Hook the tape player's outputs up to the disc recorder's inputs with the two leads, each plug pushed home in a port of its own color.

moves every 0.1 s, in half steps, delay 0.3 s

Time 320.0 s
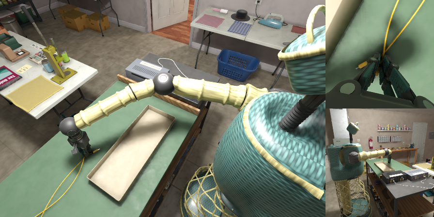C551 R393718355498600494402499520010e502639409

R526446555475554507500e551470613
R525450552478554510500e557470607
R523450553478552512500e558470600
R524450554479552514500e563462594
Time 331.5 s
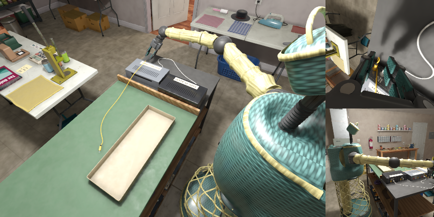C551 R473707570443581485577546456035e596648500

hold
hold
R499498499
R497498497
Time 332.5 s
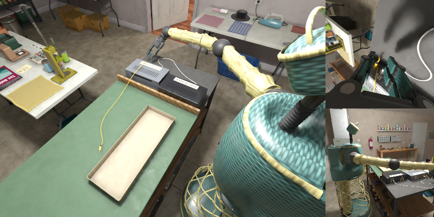C551 R473707570439577480576548456035e595650500

R510468482503502500500e544482510
R520446472508504500500e574468516
R525430460511504499500e586456515
R521424444514506499500
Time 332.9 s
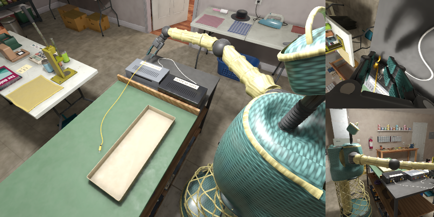C551 R474705569439577480576548456035e599648501

R509432427517506499500
R493454413520506499500
R479474406521506497500e537460498
R468490401521506497500e514464496
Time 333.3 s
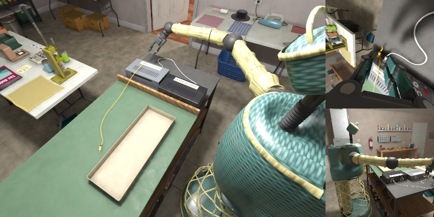C551 R478691559439579491574552458035e618637503

R462496401523506499500e496464496
R461498403523506499500e484460494
R462500401520506499500e474462493
R461500400520506499500e464466492
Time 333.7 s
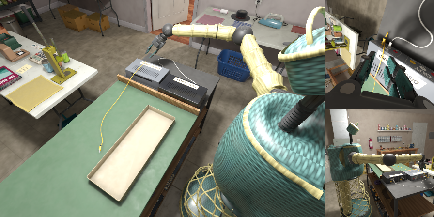C551 R473686538440580507573558463035e623628503

R461500403518506500500e457470491
R459500402516504501500e451480491
R461498400513502501500e447484490
R461498400511502502500e446484489
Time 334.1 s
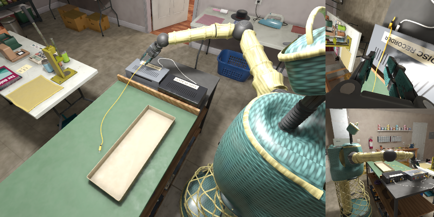C551 R465686517441577523571564470035e615620501

R462498401511500502500e440486486
R461500400509498502500e440490486
R461500400504496501500e437492484
R461500400501494501500e438492482
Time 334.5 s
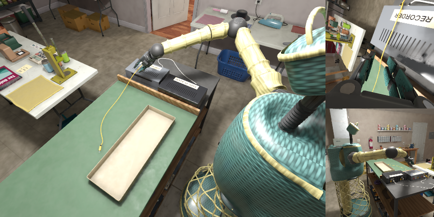C551 R456686495440574532570567475035e603616498

R461500400501492501500e441494482
R462500401499490501500e442496480
R462502401497490500500e445496480
R464506400494488497500e441496476
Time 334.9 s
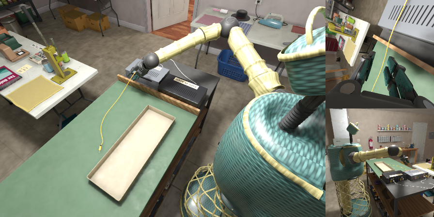C551 R447686473438572533569569480035e589615494

R462510399493486493500e438498474
R462512399492486490500e435500471
R464514400491486489500
R464518403488486486500
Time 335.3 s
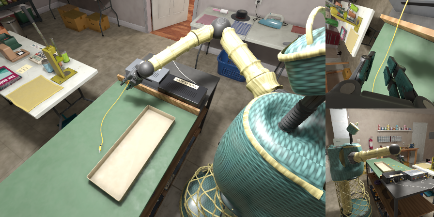C551 R439687451437573526572568484035e576614489

R464522403486486482500e428506460
R464526403486486479500e424516456
R464528403486486477500e424520453
R467530403486486474500e422526449
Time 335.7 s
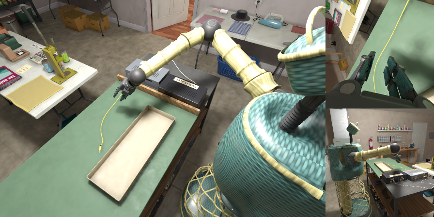C551 R430691429442581513580559487035e560614481

R467532403486486474500e426530447
R467536403484486473500e423540442
R465534407484488473500e426546439
R467534405484490470500e420554428
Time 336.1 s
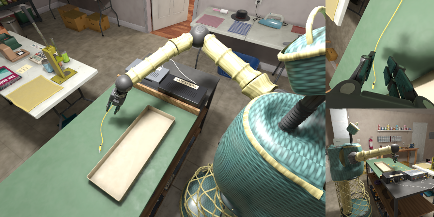C551 R423698407458591499590541491035e543620469

R468534407484490470500e427552423
R468534410486490474500e432550420
R472530418487492475500e438550420
R480520439490496481500e456536436
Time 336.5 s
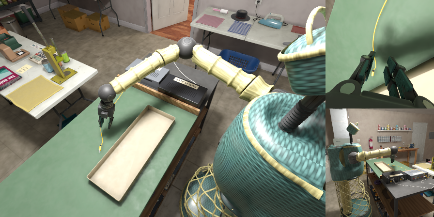C551 R415705386481597485598519495035e526630453

R488514460495498488500e472526456
R495506482497498495500e485516478
hold
hold
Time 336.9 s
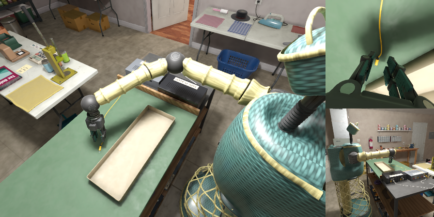C551 R409712370499597476600501500035e515639439

hold
hold
hold
R502500504
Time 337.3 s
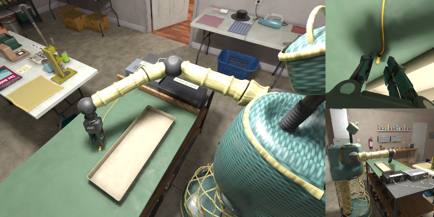C551 R409712369500597475600500500035e514640438

R503500505
hold
hold
hold
R500504497506500500500
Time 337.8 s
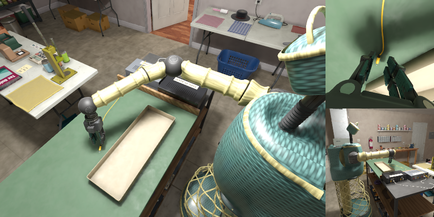C551 R409712370500597475600500500035e515640439

R500508494513498501500
R498514490521496500500
R498520487526494501500
R496528486527494503500
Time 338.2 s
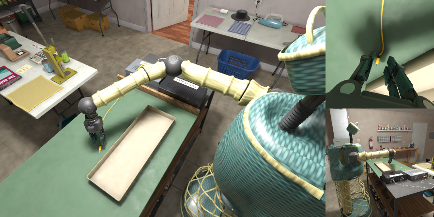C551 R409713369500597478600500500035e514638437

R497532492526496501500e479496457
R498534496516498501500
R500530497
R501516499
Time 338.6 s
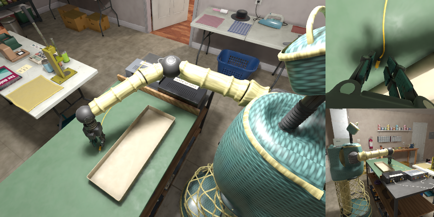C551 R409718367499600496600501505035e509635428

R501506499
hold
R499500499500500500466
hold
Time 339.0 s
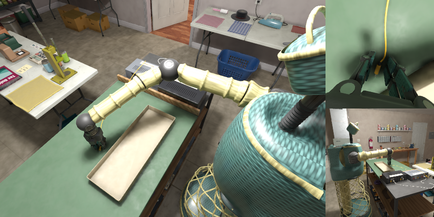C551 R409723366499600501600501505035e509636426

hold
hold
R501498501
hold
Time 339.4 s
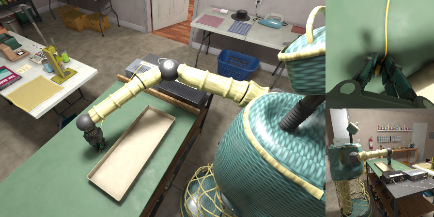C551 R408723366499600501600501505011e508637426

hold
hold
hold
hold
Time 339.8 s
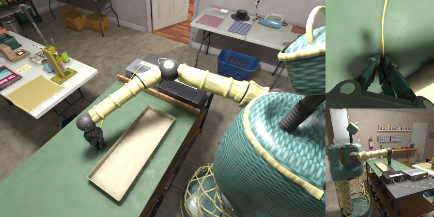C551 R408723366499600501600501505010e509636426

R500500497
hold
R500500497
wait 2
R500482500
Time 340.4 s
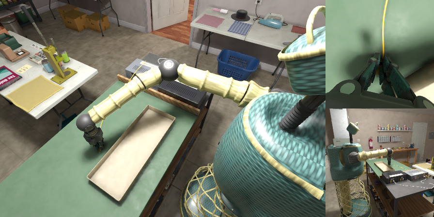C551 R408723366499600501600501505010e508636426

R501464501
R506440508500500506500e514466523
R514424521501502511500e529450545
R528422544500504524500e551432578
R541428559499506534500e573428604
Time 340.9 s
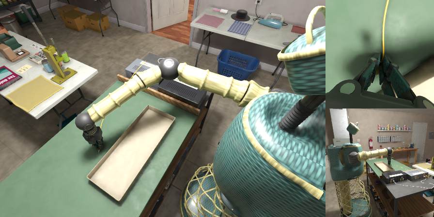C551 R409718366499600501600501505010e510632428

R549432568499508540500e586428607
R550436570501510538500e592434599
R555440571502510537500e594438587
R556446575503508535500e595448580
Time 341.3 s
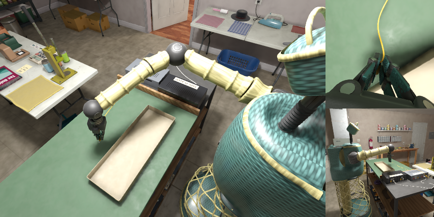C551 R416701376477597502597523501010e525616448

R558450579504508531500e595460574
R559456580506510527500e593470567
R561464579507510522500e590480562
R562468580507510519500e589484556
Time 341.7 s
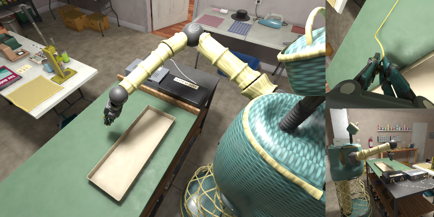C551 R428688393451587506587550496010e546604466

R564476582508510515500e588490552
R565482583508510512500e589494548
R567488584507512507500e587498544
R568494583507512504500
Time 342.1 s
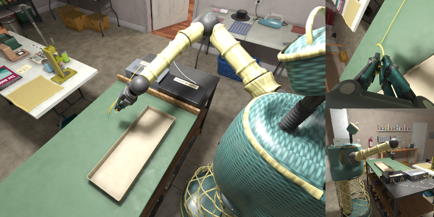C551 R442680410437577514576564492010e566601480

R567498581508510500500
R568502583507510495500
R569504581507510495500
R568504583507510495500e584510527
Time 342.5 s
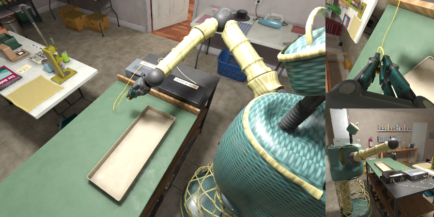C551 R457678429434572523572569490010e586600489

R570506584507512495500
R568506583507512495500
R569504581507510495500
R569502581507510495500
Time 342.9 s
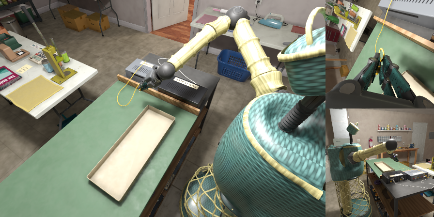C551 R473679448438572531573567488010e605602495

R569504581507510495500e587522511
R571506583507512495500e590528511
R572506581507512495500
R572506578507510495500
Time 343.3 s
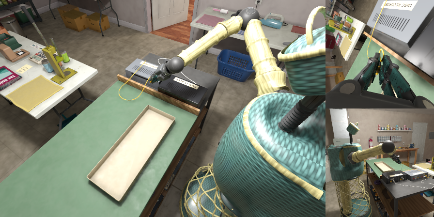C551 R488680466443572539574566486010e625606498

R575510575507510495500
R578510575507512495500
R577510572505512494500
R579514571505512494500
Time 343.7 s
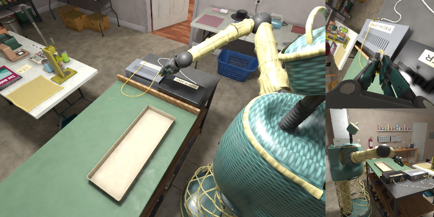C551 R505682484448572547574565483010e646612498

R581516568505512494500
R584518565505512494500
R587518562505512494500
R588520558503512494500
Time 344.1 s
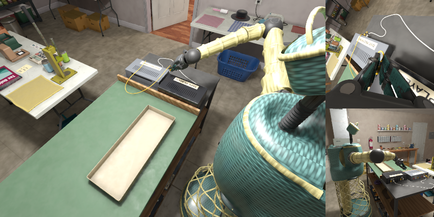C551 R522685500455572554575563479010e665621496

R589526551497510492500
R590530541490506491500
R592536523478500488500
R589540502467496486500
